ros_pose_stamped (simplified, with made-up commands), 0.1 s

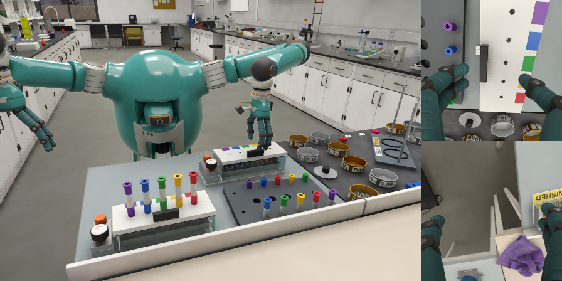R 553 -316 237, 1 0 -100, 0 100 0, 126, tips 0 -75 146, 12 74 147, -12 74 147. L 391 326 135, 1 -1 -100, -99 -16 0, 68, tips 0 46 145, 12 -38 147, -12 -40 147. Camera 1217 45 527, -90 14 -41, 15 99 1
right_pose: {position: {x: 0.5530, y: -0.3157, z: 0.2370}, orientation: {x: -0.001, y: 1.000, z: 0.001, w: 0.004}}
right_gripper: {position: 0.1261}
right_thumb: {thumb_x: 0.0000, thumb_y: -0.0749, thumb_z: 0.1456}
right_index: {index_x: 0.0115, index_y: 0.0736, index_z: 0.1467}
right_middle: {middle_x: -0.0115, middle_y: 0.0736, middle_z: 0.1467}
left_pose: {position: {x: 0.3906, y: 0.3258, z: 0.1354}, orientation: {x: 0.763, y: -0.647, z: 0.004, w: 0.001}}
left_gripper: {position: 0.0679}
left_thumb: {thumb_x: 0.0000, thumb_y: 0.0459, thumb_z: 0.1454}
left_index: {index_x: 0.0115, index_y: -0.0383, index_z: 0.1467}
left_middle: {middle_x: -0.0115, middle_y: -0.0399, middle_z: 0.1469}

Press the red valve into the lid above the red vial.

right_pose: {position: {x: 0.5531, y: -0.3157, z: 0.2370}, orientation: {x: -0.001, y: 1.000, z: 0.001, w: 0.003}}
left_pose: {position: {x: 0.4172, y: 0.3411, z: 0.1404}, orientation: {x: 0.766, y: -0.643, z: 0.005, w: -0.006}}
left_gripper: {position: 0.0500}
left_thumb: {thumb_x: 0.0000, thumb_y: 0.0379, thumb_z: 0.1454}
left_index: {index_x: 0.0115, index_y: -0.0263, index_z: 0.1467}
left_middle: {middle_x: -0.0115, middle_y: -0.0279, middle_z: 0.1469}
